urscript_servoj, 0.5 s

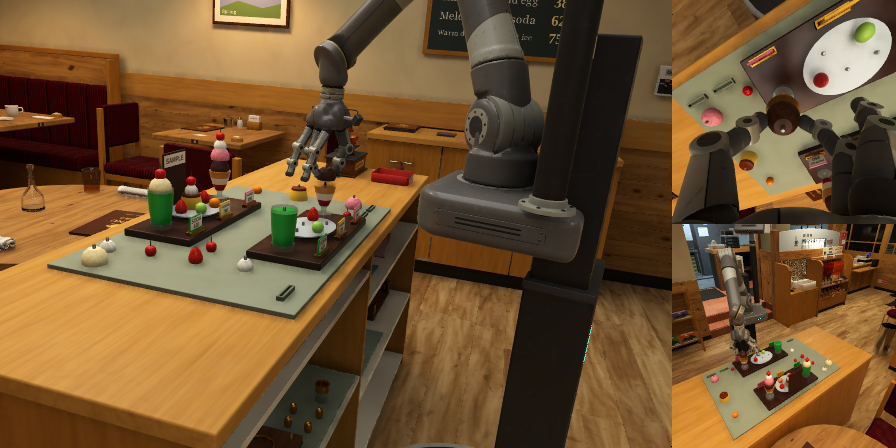R joints 40 22 26 114 -27 54 -93, 517 -152 159, 1 0 -100, 33 94 0, 39, tips 0 -33 176, 30 96 176, 0 29 178, -30 95 176. Torso joints 785. Base. Camera -162 1117 444, 43 -86 -29, -88 -47 7
servoj([0.7058, 0.3769, 0.4482, 1.9956, -0.4725, 0.9362, -1.6146])
rq_move(190)
set_thumb([0.000, -0.033, 0.176])
set_index([0.030, 0.096, 0.176])
set_middle([0.000, 0.029, 0.178])
set_ring([-0.030, 0.095, 0.176])
set_torso([0.785])
set_base([0.000, 0.000, 0.0000])

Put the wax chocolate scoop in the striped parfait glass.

servoj([0.6958, 0.4045, 0.4380, 2.0051, -0.4788, 0.8972, -1.5876])
rq_move(214)
set_thumb([0.000, -0.023, 0.173])
set_middle([0.000, 0.014, 0.174])
